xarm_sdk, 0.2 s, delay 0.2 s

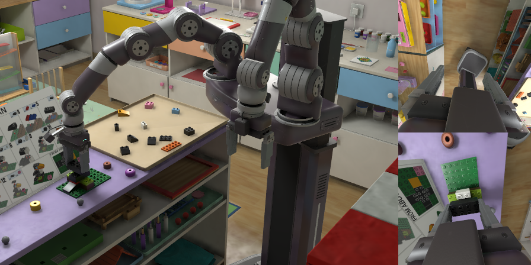R 560 -286 843, -1 0 -100, -36 93 0, 62. L 302 281 1075, 0 0 -100, 30 -95 0, 94. Base. Camera 1082 1265 1777, -48 -75 -45, -85 53 1
right.set_servo_cartesian([559.7, -286.4, 843.0, 180.0, -0.3, -159.1])
right.set_gripper_position(564)
left.set_servo_cartesian([301.7, 280.7, 1075.0, -179.9, 0.2, 17.5])
left.set_gripper_position(850)
base.move(0.0, 0.0, 0.0)

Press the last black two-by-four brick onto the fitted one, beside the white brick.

right.set_servo_cartesian([555.3, -286.0, 839.2, 180.0, -0.3, -159.1])
right.set_gripper_position(463)
left.set_servo_cartesian([301.6, 280.7, 1075.0, -179.9, 0.1, 17.5])
